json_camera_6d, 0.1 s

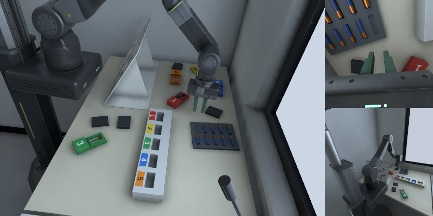R 145 3 969, -6 76 65, -97 -20 16, 20. Base. Camera 675, 5 -77 -64
{"arm": {"position": [0.145, 0.003, 0.969], "rotation": [-0.250, 0.615, -0.748, -0.967, -0.203, 0.156], "gripper": 0.020}, "base": [0.000, 0.000, 0.000]}

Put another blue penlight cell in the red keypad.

{"arm": {"position": [0.162, 0.034, 0.943], "rotation": [-0.113, 0.633, -0.766, -0.992, -0.113, 0.053], "gripper": 0.020}, "base": [0.000, 0.000, 0.000]}
